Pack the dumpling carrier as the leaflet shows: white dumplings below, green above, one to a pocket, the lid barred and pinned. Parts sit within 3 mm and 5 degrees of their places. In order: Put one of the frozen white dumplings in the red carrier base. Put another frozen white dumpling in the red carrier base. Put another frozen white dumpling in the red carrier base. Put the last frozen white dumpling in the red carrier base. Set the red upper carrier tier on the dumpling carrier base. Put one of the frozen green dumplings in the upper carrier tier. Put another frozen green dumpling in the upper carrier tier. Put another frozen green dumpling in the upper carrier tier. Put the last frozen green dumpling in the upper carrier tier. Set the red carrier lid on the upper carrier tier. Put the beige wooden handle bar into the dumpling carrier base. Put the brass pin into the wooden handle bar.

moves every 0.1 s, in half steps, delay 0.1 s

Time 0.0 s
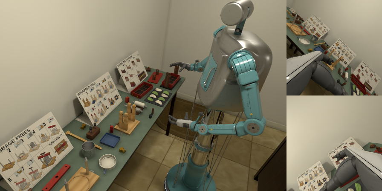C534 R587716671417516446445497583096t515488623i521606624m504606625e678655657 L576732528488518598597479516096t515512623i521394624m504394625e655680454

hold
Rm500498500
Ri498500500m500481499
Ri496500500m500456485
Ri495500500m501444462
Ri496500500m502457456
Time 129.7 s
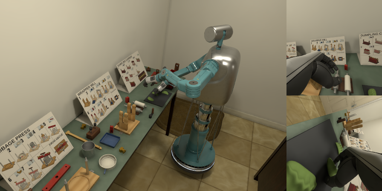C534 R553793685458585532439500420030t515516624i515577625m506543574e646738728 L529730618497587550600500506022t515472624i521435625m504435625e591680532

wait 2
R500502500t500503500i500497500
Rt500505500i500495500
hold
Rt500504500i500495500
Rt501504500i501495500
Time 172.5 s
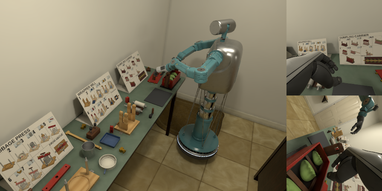C534 R584764737458591505446480419010t515529625i515564625m506544574e668715802 L552730663497587550600500506022t515472624i521435625m504435625e614680577

R494498477476562468500
R496506480473562469500e487536458
R497508483470562471500e493532461
R498510486465562476500e504538462
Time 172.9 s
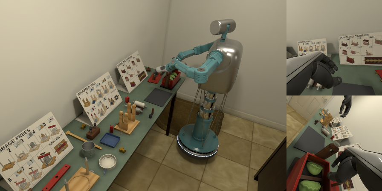C534 R584764733483598501412485455010t515529625i515564625m506544574e666723793 L552730663497587550600500506022t515472624i521435625m504435625e614680577

R498512486462562481500e511542461
R500514487461562485500e519546462
R502516487461562489500e524548461
R503516486460562496500
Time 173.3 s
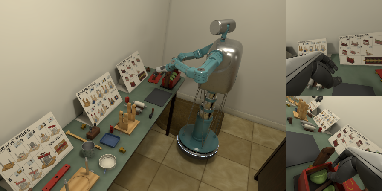C534 R584766729492598481401491496010t515529625i515564625m506544574e668730787 L552730663497587550600500506022t515472624i521435625m504435625e614680577

R504514482460560500500
R504512482465550503500
R504512484474538503500
R502516492486522502500
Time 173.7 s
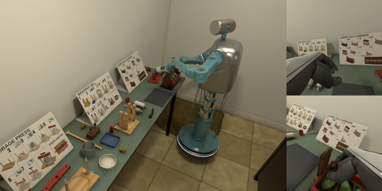C534 R584769725479589459409498542010t515529625i515564625m506544574e677742775 L552730663497587550600500506022t515472624i521435625m504435625e614680577

R501522498
R500526500
R501524498
R500520500
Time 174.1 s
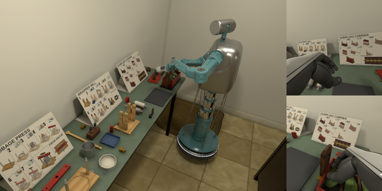C534 R584773724476587456412500548010t515529625i515564625m506544574e678743773 L552730663497587550600500506022t515472624i521435625m504435625e614680577

R501512503
R502506505
R504500506
R501486503
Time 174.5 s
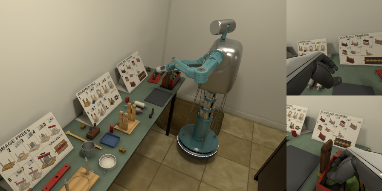C534 R585776725476587456412500547010t515529625i515564625m506544574e679744773 L552730663497587550600500506022t515472624i521435625m504435625e614680577

R500472500e491492509
R498464499e488490510
R500468500e490492506
R500480500e494496504
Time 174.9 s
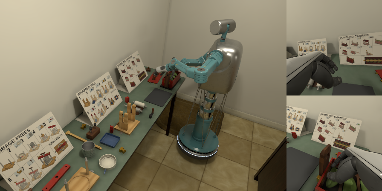C534 R585771725476587457412500548010t515529625i515564625m506544574e678743775 L552730663497587550600500506022t515472624i521435625m504435625e614680577

R500492500
hold
hold
R499498506509500504500t500498500i500503500
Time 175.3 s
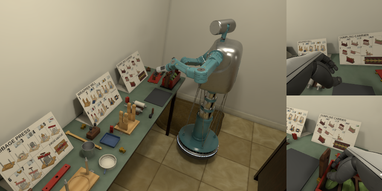C534 R585769725476587457412500547010t515529625i515564625m506544574e677742775 L552730663497587550600500506022t515472624i521435625m504435625e614680577

R497496510518500509500t500492500i500508500
R496494513530500515500t500489500i500511500
R495494515539498520500i500509500
R492494516545498522500
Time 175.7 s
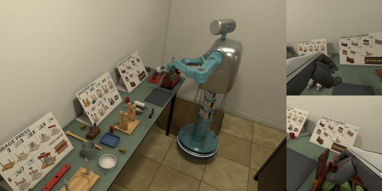C534 R584768727471590468412488547019t515523625i515571625m506544574e677742775 L552730663497587550600500506022t515472624i521435625m504435625e614680577

R491496518547498523500
R491498518547498523500e495498497
R489502517547500523500e494498499
R487502516539500520500
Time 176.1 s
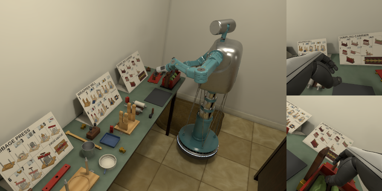C534 R582767732456590498416460536027t515518625i515576625m506544574e677742774 L552730663497587550600500506022t515472624i521435625m504435625e614680577

R487504512530498515500
R492512507516498508500
R498522504505500503500
R500526500
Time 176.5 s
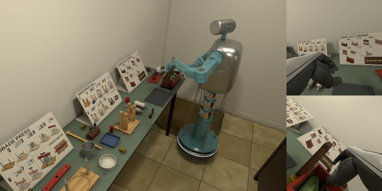C534 R579769736446583517421443525027t515518625i515576625m506544574e677742773 L552730663497587550600500506022t515472624i521435625m504435625e614680577

R500524500
R501518498
R501514498
R500508496
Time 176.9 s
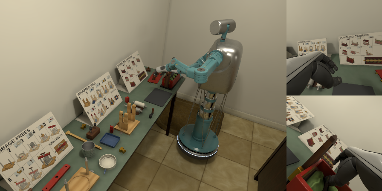C534 R579773735446583517421444525027t515518625i515576625m506544574e677743772 L552730663497587550600500506022t515472624i521435625m504435625e614680577

R501500494
R502486496
R500472500
R499466502
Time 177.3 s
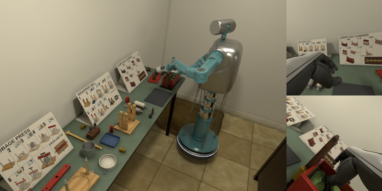C534 R579772735446583517421444525027t515518625i515576625m506544574e677743772 L552730663497587550600500506022t515472624i521435625m504435625e614680577

R500468500e491492509
R500478500
hold
hold
